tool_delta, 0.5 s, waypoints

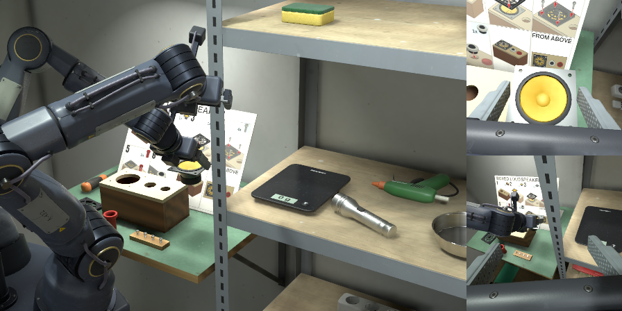R -77 396 1215, 6 50 87, 99 9 -13, 110. L -123 673 1558, 32 70 64, 90 0 -44, 85. Base. Camera 876, -1 39 92, 100 2 0

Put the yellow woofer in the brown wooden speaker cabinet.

R500500500500500500500 L558410459504500497489 B500500500
